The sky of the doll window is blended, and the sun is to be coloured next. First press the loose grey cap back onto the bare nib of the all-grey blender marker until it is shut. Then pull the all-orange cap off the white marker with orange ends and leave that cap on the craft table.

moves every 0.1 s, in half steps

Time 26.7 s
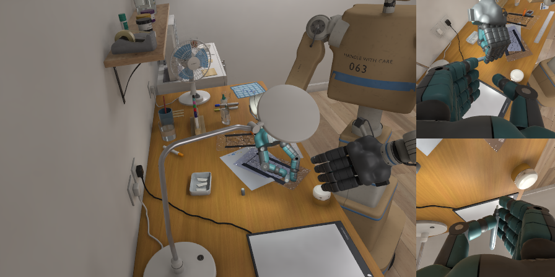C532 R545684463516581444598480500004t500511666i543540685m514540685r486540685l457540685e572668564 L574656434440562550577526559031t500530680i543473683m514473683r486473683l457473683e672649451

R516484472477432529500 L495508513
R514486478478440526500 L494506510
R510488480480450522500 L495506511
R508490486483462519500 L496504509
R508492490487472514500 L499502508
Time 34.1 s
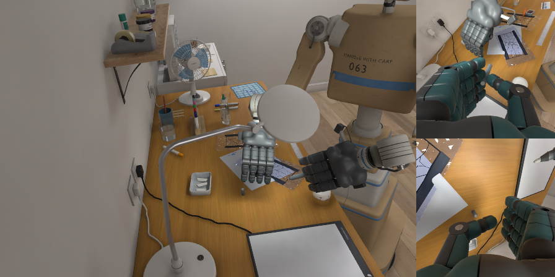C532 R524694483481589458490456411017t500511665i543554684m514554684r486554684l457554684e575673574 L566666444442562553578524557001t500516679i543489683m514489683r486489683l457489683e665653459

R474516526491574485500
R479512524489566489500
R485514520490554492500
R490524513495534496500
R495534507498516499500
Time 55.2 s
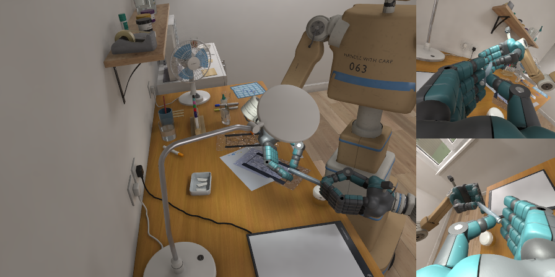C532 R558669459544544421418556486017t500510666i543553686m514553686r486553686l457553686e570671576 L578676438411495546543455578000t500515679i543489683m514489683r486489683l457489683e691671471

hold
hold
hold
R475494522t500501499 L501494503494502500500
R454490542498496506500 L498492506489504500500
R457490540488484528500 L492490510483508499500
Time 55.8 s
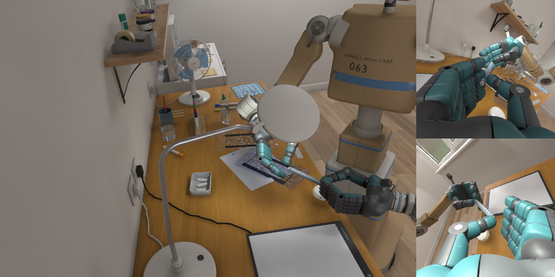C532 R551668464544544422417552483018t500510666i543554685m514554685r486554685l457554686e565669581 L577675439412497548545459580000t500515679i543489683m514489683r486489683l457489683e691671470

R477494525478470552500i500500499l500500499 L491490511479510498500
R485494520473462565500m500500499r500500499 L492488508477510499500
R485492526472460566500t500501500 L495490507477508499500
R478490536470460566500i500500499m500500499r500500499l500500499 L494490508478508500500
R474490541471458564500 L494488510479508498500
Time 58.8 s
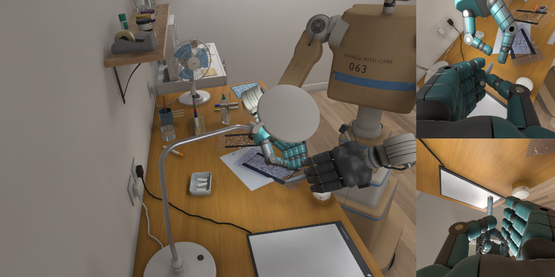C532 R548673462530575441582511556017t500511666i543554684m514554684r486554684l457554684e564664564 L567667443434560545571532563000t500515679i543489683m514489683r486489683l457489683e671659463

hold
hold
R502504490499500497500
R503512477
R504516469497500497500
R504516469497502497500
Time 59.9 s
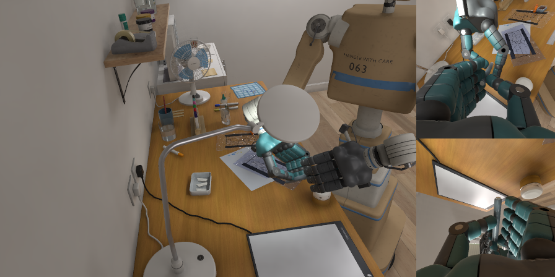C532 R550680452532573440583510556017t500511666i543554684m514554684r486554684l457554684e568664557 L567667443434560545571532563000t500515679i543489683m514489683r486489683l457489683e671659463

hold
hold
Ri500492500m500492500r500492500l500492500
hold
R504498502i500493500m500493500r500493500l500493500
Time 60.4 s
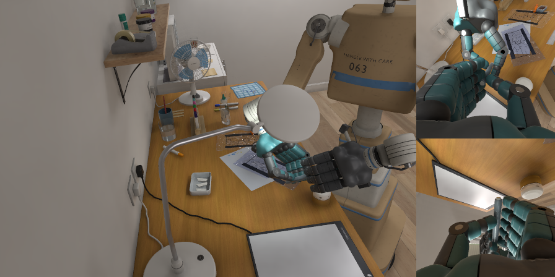C532 R550680452532573440583510555011t500511666i543548684m514548684r486548684l457548684e568664557 L567667443434560545571532563000t500515679i543489683m514489683r486489683l457489683e671659463

Ri500494500m500494500r500494500l500494500
Ri500494500m500494500r500494500l500494500
R502496501i500494500m500494500r500494500l500494500
Ri500494500m500494500r500494500l500494500
Ri500493499m500493499r500493499l500493499
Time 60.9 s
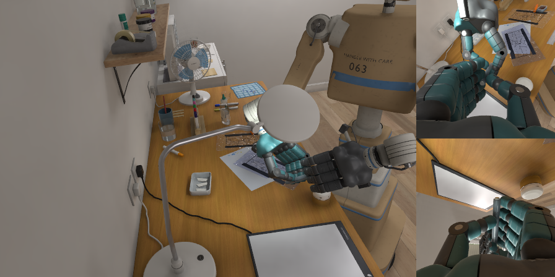C532 R550680452532573440583510556006t500510666i543542684m514542684r486542684l457542684e568664557 L567667443434560545571532563000t500515679i543489683m514489683r486489683l457489683e671659463

Ri500493499m500493499r500493499l500493499
Ri500492499m500492499r500492499l500492499
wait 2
Ri500493499m500493499r500493499l500493499 Lt500485493i500506497m500506497r500506497l500506497
Lt500497498i500498499m500498499r500498499l500498499
Lt500510501i500489500m500493499r500493499l500489500
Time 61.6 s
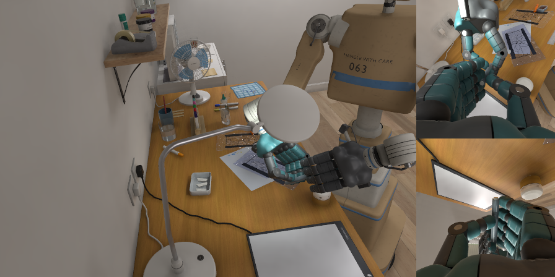C532 R550680452532573440582510556005t500509667i543539684m514539684r486539684l457539684e568664557 L567667443433560545571532563002t500514678i543487683m514487683r486487683l457487683e670659463

Lt500515502i500487500m500493499r500493499l500486500
Lt500516502i500489500m500490500r500490500
Lt500510501m500489500r500489500
Lm500494500r500493500
Rt500503498 Lm500498500r500498500
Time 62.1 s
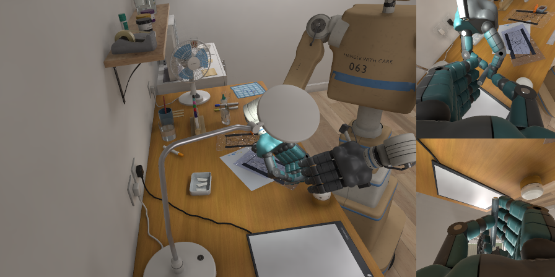C532 R550680452532573440583510555005t500508667i543538684m514538684r486538684l457538684e568664557 L567667443434559545571532563030t500529680i543473683m514473683r486473683l457473683e671659463

hold
Lm500501500r500501500l500501500
hold
hold
R490508520503508497500 L506492496
R477518538508518492500 L510484491
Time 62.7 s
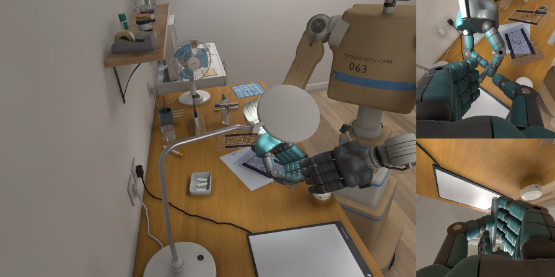C532 R548682454530574440585507552005t500507667i543538684m514538684r486538684l457538684e568664558 L568666442434560545571532563030t500530680i543474683m514474683r486474683l457474683e671659462

R475506548516538483500 L519472482
R482486547522556473500 L526462474
R486478548526566470500 L530458469
R488480549526568470500 L528462470
R485486550523568471500 L519474482
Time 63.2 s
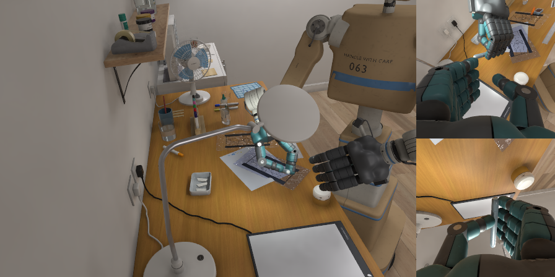C532 R543679467517580442598478499005t500507667i543538684m514538684r486538684l457538684e567667568 L574657435433560545571532563030t500530680i543474683m514474683r486474683l457474683e675655455

R485492552521570472500 L509486493
R485500552519572471500 L503494499
R486504553516572472500
R486514553513572473500
R486522553513572475500
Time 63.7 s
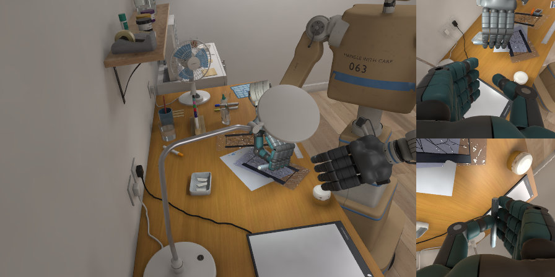C532 R538681481502585448566460437005t500507667i543538684m514538684r486538684l457538684e568670576 L574657435434559545571532563030t500530680i543474683m514474683r486474683l457474683e676654453

R488530554511572474500
R488536554507572477500
R488544554507572479500
R489550552504572480500
R489554552503570482500
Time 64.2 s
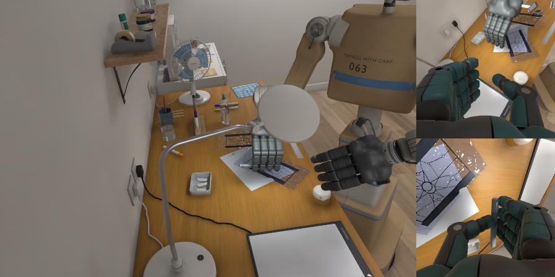C532 R534694496488589456503456410005t500507667i543538684m514538684r486538684l457538684e576675586 L574657435434559545571532563030t500530680i543474683m514474683r486474683l457474683e676654453

R490558554501570483500
R491560553499568487500
R492560549498564488500
R494560534497546492500
R498560521497526497500
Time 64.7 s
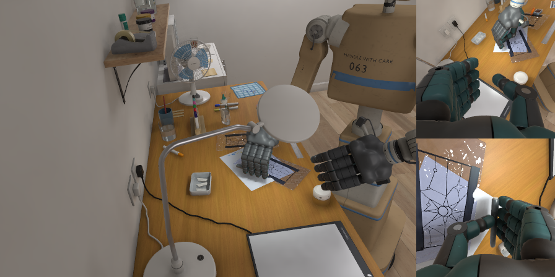C532 R531711508478591465452458423005t500507667i543538684m514538684r486538684l457538684e589680594 L574657435434559545571532563030t500530680i543474683m514474683r486474683l457474683e676654453

R501554509500510500500
R502542501
R502522501
hold
hold
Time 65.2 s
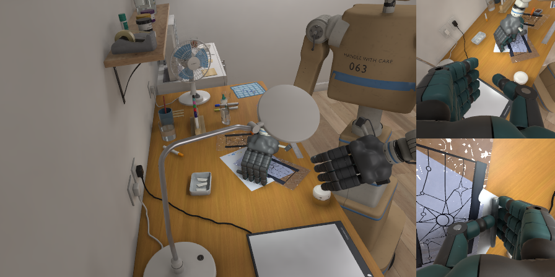C532 R531719508477591465450458424005t500507667i543538684m514538684r486538684l457538684e594681595 L574657435434559545571532563030t500530680i543474683m514474683r486474683l457474683e676654453

hold
hold
R501496498
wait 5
R502498501
R502502501
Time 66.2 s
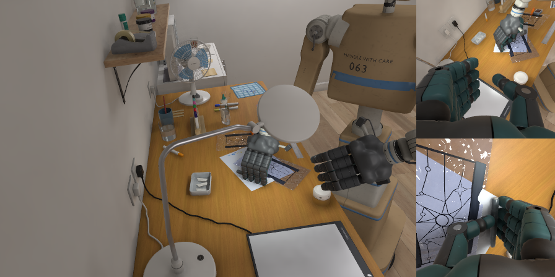C532 R531718508477591465450458424005t500507667i543538684m514538684r486538684l457538684e594681595 L574657435434559545571532563030t500530680i543474683m514474683r486474683l457474683e676654453

R502506501
R502508501
R502496501
hold
R502496501
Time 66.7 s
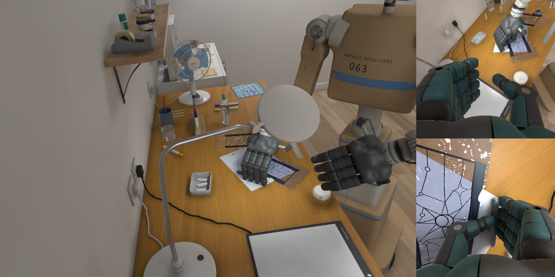C532 R531719508477591465450458424005t500507667i543538684m514538684r486538684l457538684e594681595 L574657435434559545571532563030t500530680i543474683m514474683r486474683l457474683e676654453

hold
hold
hold
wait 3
Rt500499500i500508501m500508501r500508501l500508501
Rt500500501
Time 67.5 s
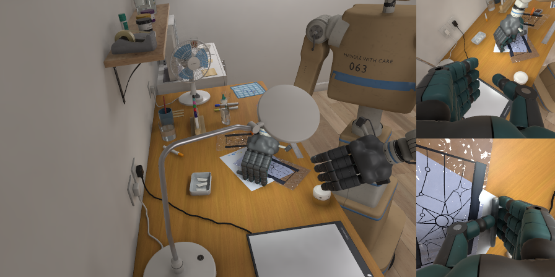C532 R531719508477591465450458424006t500507667i543539685m514539685r486539685l457539685e594681595 L574657435434559545571532563030t500530680i543474683m514474683r486474683l457474683e676654453

Rt500501500i500508501m500508501r500508501l500508501
Rt500501500i500506500m500506500r500506500l500506500
Rt500500499
Ri500504499m500504499r500504499l500504499
Ri500503499m500503499r500503499l500503499
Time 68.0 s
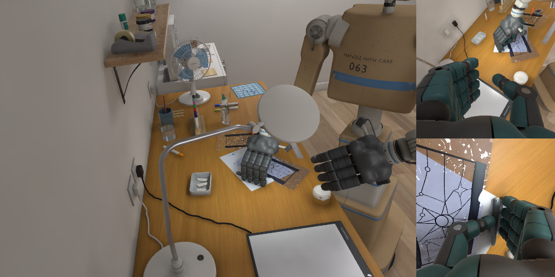C532 R531719508477591465450458424016t500508667i543549685m514549685r486549685l457549685e594681595 L574657435434559545571532563030t500530680i543474683m514474683r486474683l457474683e676654453

Ri500503499m500503499r500503499l500503499
Ri500504499m500504499r500504499l500504499
Ri500504499m500504499r500504499l500504499
hold
Rt500500501
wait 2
Ri500507500m500507500r500507500l500507500
hold
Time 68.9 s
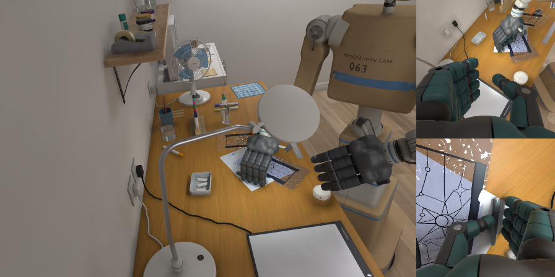C532 R531719508477591465450458424023t500507668i543556683m514556683r486556683l457556683e594681595 L574657435434559545571532563030t500530680i543474683m514474683r486474683l457474683e676654453

Ri500506500m500506500r500506500l500506500
Ri500504500m500504500r500504500l500504500
Ri500502500m500502500r500502500l500502500
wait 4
R503462503
R498428510
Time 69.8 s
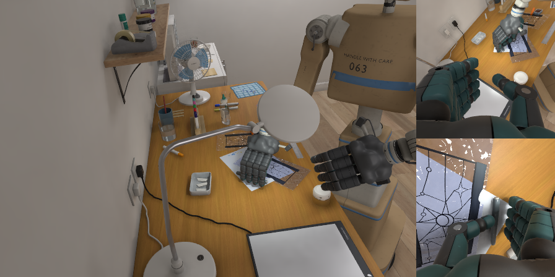C532 R532717508477591465450458424029t500507668i543562684m514562684r486562684l457562684e594681595 L574657435434559545571532563030t500530680i543474683m514474683r486474683l457474683e676654453

R472416525503498499500
R440426544506494496500
R412438559507494494500
R400450568508496492500
R396458571507498494500
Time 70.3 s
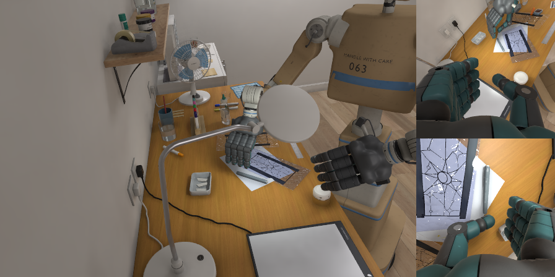C532 R515699520481593469451463421029t500507668i543562684m514562684r486562684l457562684e563666609 L574657435434559545571532563030t500530680i543474683m514474683r486474683l457474683e676654453

R395464573504502495500
R397474574503506497500
R397484574503510499500
R398494572500512500500
R398502572499514502500
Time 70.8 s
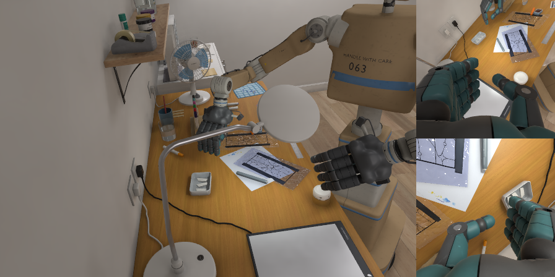C532 R486695539483595472446467423029t500507668i543562684m514562684r486562684l457562684e546644624 L574657435434560545571532563030t500530680i543474683m514474683r486474683l457474683e676654453

R399510575498516504500
R401514575496518505500
R404520574495520507500
R407522572494520508500
R416520565495520511500
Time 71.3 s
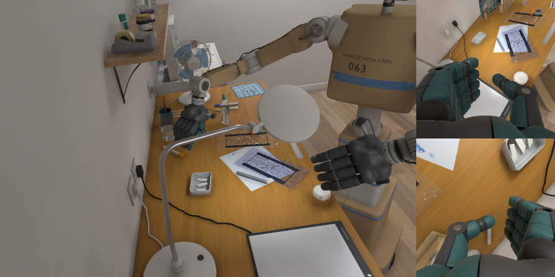C532 R459700559476593472435463434029t500507668i543562684m514562684r486562684l457562684e542636627 L574657435434560545571532563030t500530680i543474683m514474683r486474683l457474683e676654453

R431518556495518511500
R456524538497512507500
R476526520498506506500
R492518508500504504500
hold
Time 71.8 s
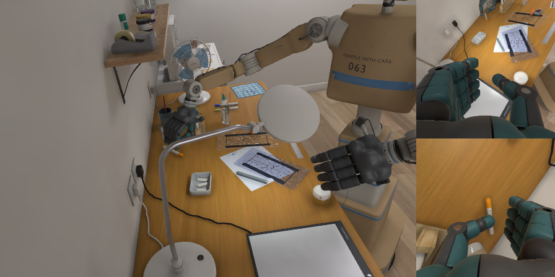C532 R446706568469591472430458442029t500507668i543562684m514562684r486562684l457562684e541636624 L574657435434560545571532563030t500530680i543474683m514474683r486474683l457474683e676654453

hold
hold
hold
hold
hold
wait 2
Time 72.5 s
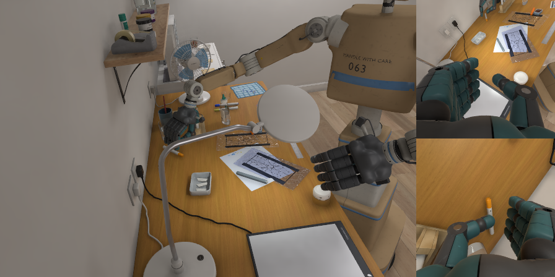C532 R447706568468591473430458442029t500507668i543562684m514562684r486562684l457562684e542637625 L574657435434560545571532563030t500530680i543474683m514474683r486474683l457474683e676654453

R501512498
R499530497499498502500
R499540497
R499538497
R499532497
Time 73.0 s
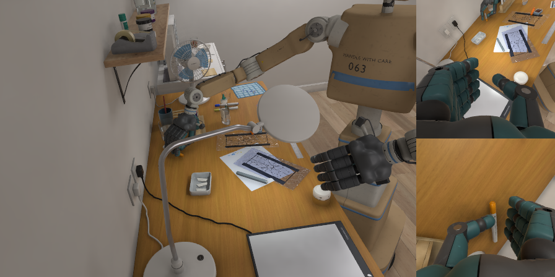C532 R445716567468591472431458441029t500507668i543562684m514562684r486562684l457562684e542641620 L574657435434560545571532563030t500530680i543474683m514474683r486474683l457474683e676654453

R501524498
R502510501
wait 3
R504496500
hold
hold
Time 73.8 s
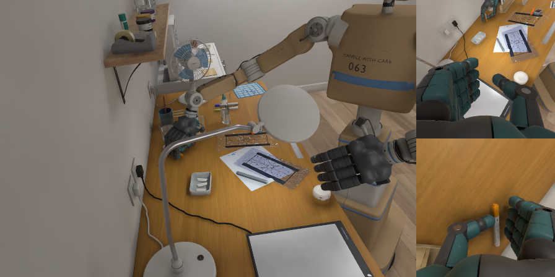C532 R445719567468591472431458441029t500507668i543562684m514562684r486562684l457562684e542642618 L574657435434560545571532563030t500530680i543474683m514474683r486474683l457474683e676654453

R502500501
R502504501
R504504500
R504494500
R504494502
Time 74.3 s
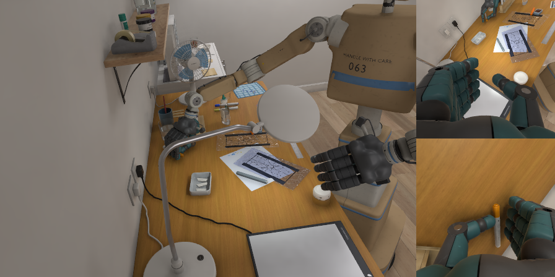C532 R445719567468591472431458441028t500508667i543562684m514562684r486562684l457562684e542643617 L574657435434560545571532563030t500530680i543474683m514474683r486474683l457474683e676654453

Rt500499500
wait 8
R504494502
hold
hold
hold
Ri500492500m500492500r500492500l500492500
hold
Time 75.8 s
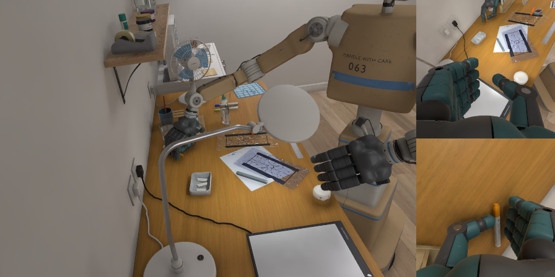C532 R445719567468591472431458441028t500507667i543561684m514561684r486561684l457561684e542643617 L574657435434560545571532563030t500530680i543474683m514474683r486474683l457474683e676654453

Ri500492500m500492500r500492500l500492500
Ri500493500m500493500r500493500l500493500
Ri500493500m500493500r500493500l500493500
Ri500494500m500494500r500494500l500494500
Ri500494500m500494500r500494500l500494500
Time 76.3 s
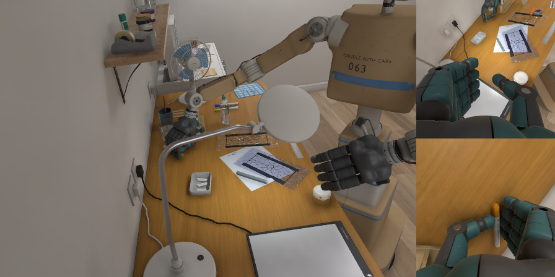C532 R445719567468591472431458441016t500507667i543549684m514549684r486549684l457549684e542643617 L574657435434560545571532563030t500530680i543474683m514474683r486474683l457474683e676654453

Ri500495500m500495500r500495500l500495500
Ri500495500m500495500r500495500l500495500
Ri500495500m500495500r500495500l500495500
Ri500495500m500495500r500495500l500495500
Ri500496500m500496500r500496500l500496500
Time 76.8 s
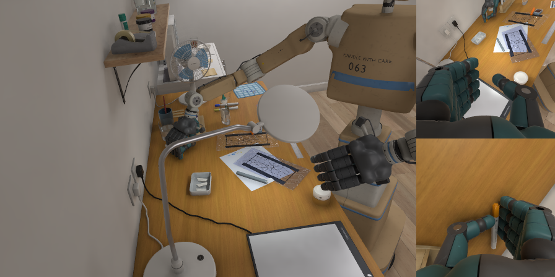C532 R445719567468591472431458441009t500507667i543542684m514542684r486542684l457542684e542643617 L574657435434560545571532563030t500530680i543474683m514474683r486474683l457474683e676654453

Ri500496500m500496500r500496500l500496500
Ri500496501m500496501r500496501l500496501
hold
Ri500497501m500497501r500497501l500497501
Ri500495500m500495500r500495500l500495500
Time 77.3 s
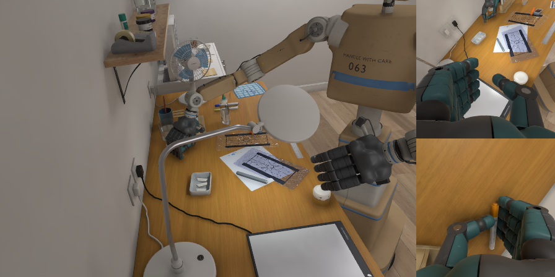C532 R445719567468590472431457441006t500507667i543539685m514539685r486539685l457539685e542643617 L574657435434560545571532563030t500530680i543474683m514474683r486474683l457474683e676654453

hold
R506494502 Lt500501500i500499500m500499500r500499500l500499500
R512468497m500498500r500498500l500498500 L505496498
R520434489 L506496496501500498500
R528408475500492500500 L508496492502498496500
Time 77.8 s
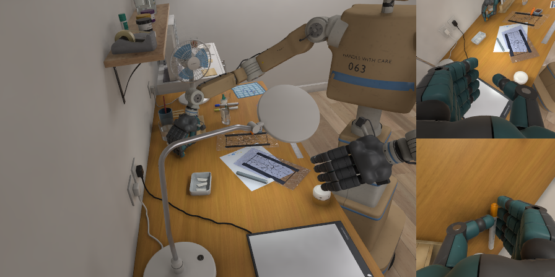C532 R447713566467590472431457441005t500506668i543537685m514537685r486537685l457537685e543641621 L574657434434560545571531563032t500530680i543473683m514473683r486473683l457473683e676653453

R539404460502482501500 L509496489502498494500
R552422439504466502500 L510496487502498494500
R560446423504452502500 L507496488502498496500
R564460416503444503500 L506496492502498496500
R564460414500442504500 L505494493502498496500
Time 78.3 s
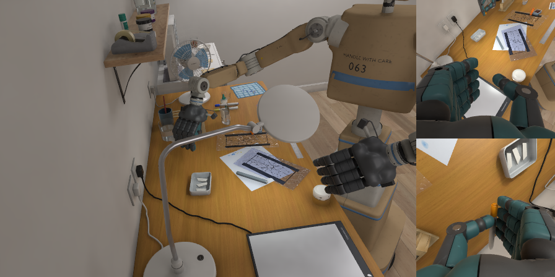C532 R460696549476591466456458421005t500506668i543537685m514537685r486537685l457537685e542637624 L576656431436562546572526565032t500530680i543473683m514473683r486473683l457473683e676651450

R566460415500442504500 L507494494502498496500
R567462418500442506500 L508496492502500496500
R568462416499442508500 L508496492502500496500
R568464416498444510500 L507496494
R567466418495444511500 L507496494501498498500
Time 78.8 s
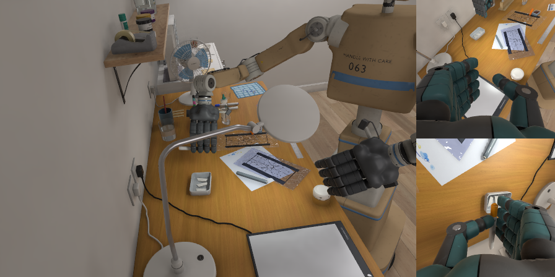C532 R477687527490590457505457410005t500506668i543537685m514537685r486537685l457537685e540641616 L577656429438563546572523566032t500530680i543473683m514473683r486473683l457473683e675649449

R568468420494442510500 L505496493502498496500
R570472421493442512500 L504496495
R571474419492444514500 L504496495501500498500
R571476419491444516500 L505498498501500498500
R570480421491442516500 L504498500501500498500
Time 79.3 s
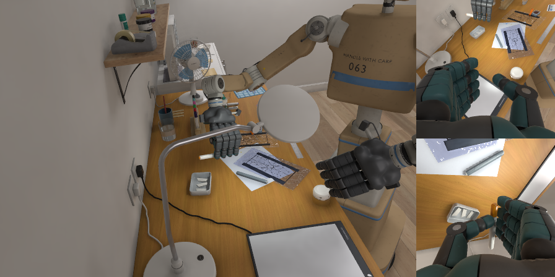C532 R496681505504586450555456429005t500506668i543537685m514537685r486537685l457537685e542647602 L577656428439564546572521566032t500530680i543473683m514473683r486473683l457473683e675648448

R573484424489442517500 L504500502501498498500
R573486424489444517500 L501500503
R573490424486444518500 L500502504
R573492424485444520500 L500502504
R574498427484444522500 L500504506
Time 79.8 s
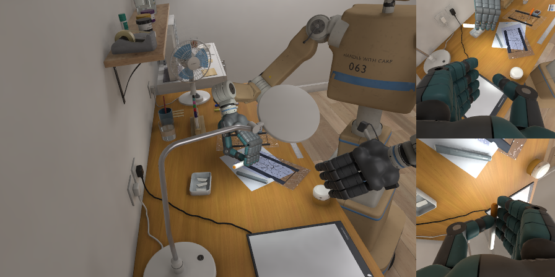C532 R515679484518582446589463473005t500506668i543537685m514537685r486537685l457537685e547654584 L577657428439565546572520567032t500530680i543473683m514473683r486473683l457473683e674648449

R576498428483444521500 L498502506
R575502430481444520500 L497502507
R575504430480444522500 L497504507
R574506432479444524500 L497506507
R575506434477446523500 L497504507
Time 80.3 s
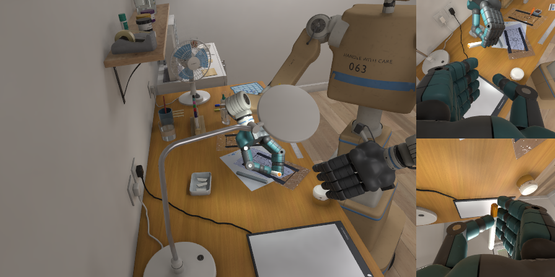C532 R535681464530578445595484528005t500506668i543537685m514537685r486537685l457537685e557659566 L575659430439565546572520567032t500530680i543473683m514473683r486473683l457473683e673649450

R568508442478452521500 L497502507
R560506451481458518500 L499502508
R546504463485468515500 L499502508
R536502472488476512500 L498500506
R521500485492486508500 L498498504
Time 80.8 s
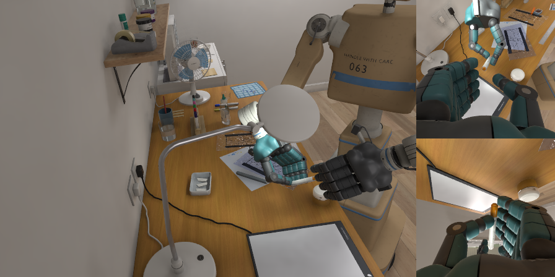C532 R549683451537575445579505561005t500506668i543537685m514537685r486537685l457537685e566661555 L574661431439565546572520567032t500530680i543473683m514473683r486473683l457473683e673650451

hold
hold
hold
hold
hold
R499498502
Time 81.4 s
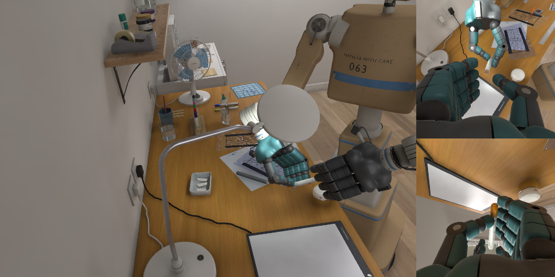C532 R550683451538574445578507562005t500506668i543537685m514537685r486537685l457537685e566661554 L574661431439565546572520567032t500530680i543473683m514473683r486473683l457473683e672650451

hold
hold
hold
L492502514503502499500
L479510524503504497500t500495499i500501500m500501500r500501500l500501500
L472522531t500498500
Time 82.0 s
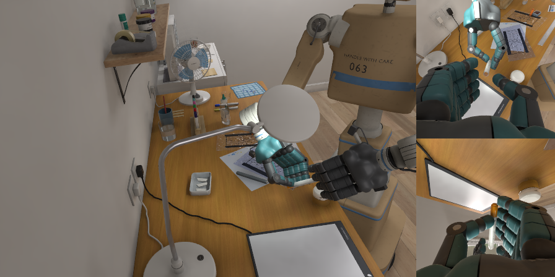C532 R550683451538575445578507562005t500506668i543537685m514537685r486537685l457537685e566661554 L572662433440564548573518566031t500530680i543473683m514473683r486473683l457473683e670650453

L473528534t500496499
L478530532t500490497i500504499m500504499r500504499l500504499
L482524527t500499500i500499500m500499500r500499500l500499500
L487520521t500495499i500502500m500502500r500502500l500502500
R501498503 L491516516t500503502i500501501m500501501r500501501l500501501
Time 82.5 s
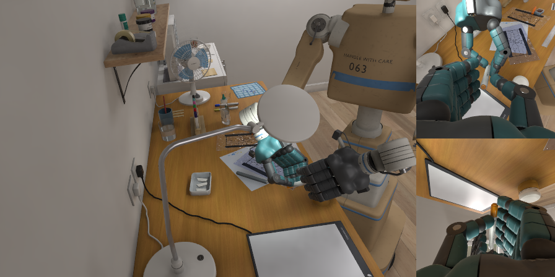C532 R550683451538574445578507562005t500506668i543537685m514537685r486537685l457537685e566661554 L565670440441565548573517566024t500524679i543475683m514475683r486475683l457475683e666654459

L495506511t500499500i500501500m500501500r500501500l500501500
Lt500494498i500503499m500503499r500503499l500503499
Lt500502501i500501500m500501500r500501500l500501500
Lt500504501
Lt500501502i500501501m500501501r500501501l500501501
Lt500497501i500504500m500504500r500504500l500504500
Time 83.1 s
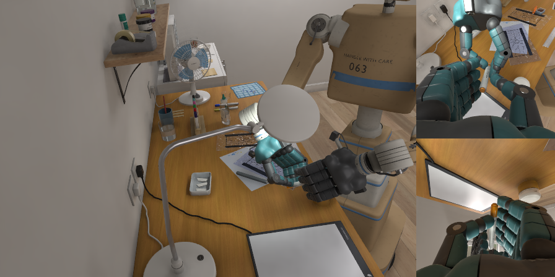C532 R550684451538574445578507562005t500506668i543537685m514537685r486537685l457537685e566661554 L565671442441565548573518566023t500525680i543477683m514477683r486477683l457477683e665655460

Li500505500m500505500r500505500l500505500
Lt500495500i500505500m500505500r500505500l500505500
Lt500495500i500504500m500504500r500504500l500504500
Lt500495500i500505500m500505500r500505500l500505500
Lt500495500i500505500m500505500r500505500l500505500
